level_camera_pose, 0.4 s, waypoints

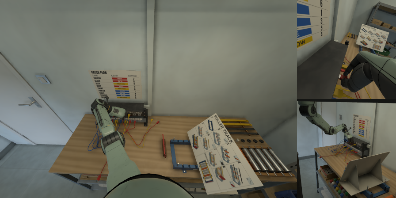R -227 731 602, 6 95 32, 99 -1 -16, 3, tips 20 40 149, 22 69 150, 8 55 75, -14 52 67. Base. Head 0 41. Camera 902, 0 66 75, 100 0 0
R443683401506595532599499484003t500500500i500500500m500500500r500500500 B500500500 E500500

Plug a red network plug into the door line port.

R443683402506594532599499484000t505530489i505471487
